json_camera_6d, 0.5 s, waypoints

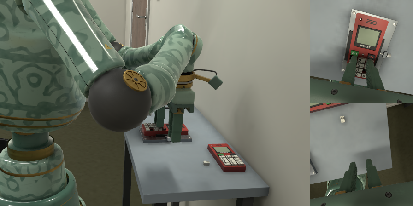R 46 74 803, -5 95 31, 19 31 -93, 20. L 12 55 1026, -6 95 31, 20 32 -93, 20. Base. Camera 1196, 6 -95 -31
{"right": {"position": [0.046, 0.074, 0.803], "rotation": [0.980, -0.010, 0.198, 0.191, 0.312, -0.931], "gripper": 0.020}, "left": {"position": [0.012, 0.055, 1.026], "rotation": [0.978, -0.004, 0.208, 0.199, 0.317, -0.927], "gripper": 0.020}, "base": [0.000, 0.000, 0.000]}

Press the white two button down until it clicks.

{"right": {"position": [0.046, 0.073, 0.803], "rotation": [0.980, 0.000, 0.199, 0.189, 0.317, -0.930], "gripper": 0.020}, "left": {"position": [0.016, 0.066, 1.015], "rotation": [0.976, -0.006, 0.216, 0.207, 0.317, -0.926], "gripper": 0.020}, "base": [0.000, 0.000, 0.000]}
